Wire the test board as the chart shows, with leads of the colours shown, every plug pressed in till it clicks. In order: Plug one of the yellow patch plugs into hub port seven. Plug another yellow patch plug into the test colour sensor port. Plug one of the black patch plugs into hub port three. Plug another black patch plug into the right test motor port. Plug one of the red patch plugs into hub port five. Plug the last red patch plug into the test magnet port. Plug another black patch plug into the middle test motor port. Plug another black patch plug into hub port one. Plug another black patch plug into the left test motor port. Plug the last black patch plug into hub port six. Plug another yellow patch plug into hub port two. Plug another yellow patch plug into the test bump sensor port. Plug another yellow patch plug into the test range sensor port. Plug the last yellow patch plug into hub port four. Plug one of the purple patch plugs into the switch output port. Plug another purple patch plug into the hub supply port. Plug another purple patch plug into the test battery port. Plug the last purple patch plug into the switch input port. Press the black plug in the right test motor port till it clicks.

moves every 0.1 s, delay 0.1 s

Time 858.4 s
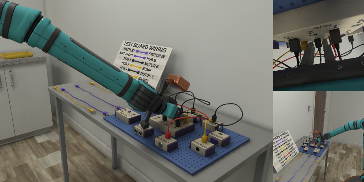C518 R542595467566554552438500578022

R488478490
R486460489498498500500
R487446491496496500500
R490439495491492501500
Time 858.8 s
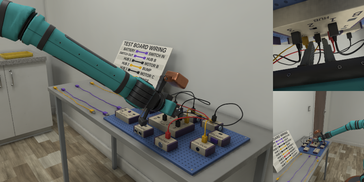C518 R539587464565555552437500578022

R492441500486489502500
R490448507482486503500
R487457515480485503500
R483467523479485502500
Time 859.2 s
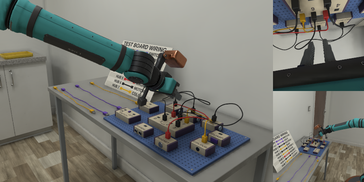C518 R536572464559562552430508571022

R480477530479484502500
R478486535480484502500
R478493538480484503500
R477496539480484503500
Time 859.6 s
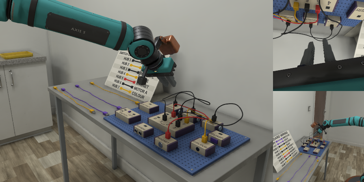C518 R530563474548576545417522552022

R477498540480484503500
R477498540480484503500
R477499540481484503500
R477498541481484503500
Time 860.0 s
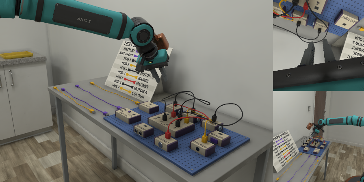C518 R524563485539585535410528534022

R477498541481484502500
R476498540480484502500
R477499540480484503500
R477499540480484503500
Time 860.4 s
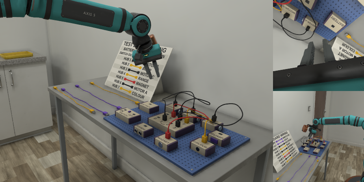C518 R518563498532592523405530512022

R477501540480484503500
R477504540480484503500
R478508539480483503500
R479515537480484503500
